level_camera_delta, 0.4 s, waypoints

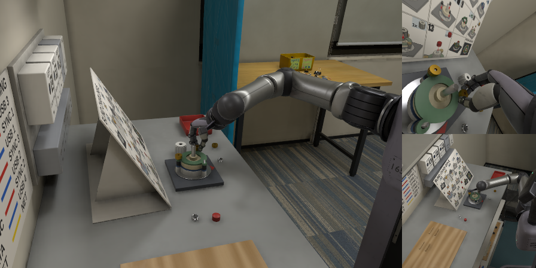R 6 473 897, -8 99 9, -60 -12 79, 11, tips 12 26 104, 21 50 105, 6 49 106, -8 35 48. Base. Camera 546, 2 43 90, 100 -4 0

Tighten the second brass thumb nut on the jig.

R500499499501512500489t504520493i497490496m499489495r499501499 B500500500
